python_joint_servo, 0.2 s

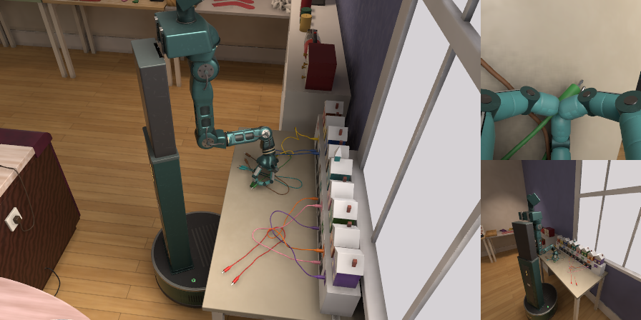R joints 5 -6 97 -34 -82 -160, 276 -121 15, -50 -24 -83, -76 59 28, 2, tips 0 -10 137, 5 3 134, -10 6 137. Torso joints 736. Base. Camera -235 -1268 1309, 26 69 -67, 94 -33 2
arm.servo_j([0.090, -0.112, 1.699, -0.594, -1.430, -2.784])
arm.gripper.move(0.002)
arm.move_thumb(0.000, -0.010, 0.137)
arm.move_index(0.005, 0.003, 0.134)
arm.move_middle(-0.010, 0.006, 0.137)
torso.move(0.736)
base.move(0.000, 0.000, 0.000)

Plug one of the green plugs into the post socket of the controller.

arm.servo_j([0.087, -0.114, 1.744, -0.595, -1.469, -2.807])
arm.gripper.move(0.000)
arm.move_thumb(0.000, -0.006, 0.133)
arm.move_index(0.002, 0.001, 0.132)
arm.move_middle(-0.003, 0.002, 0.132)
base.move(0.000, 0.000, 0.001)
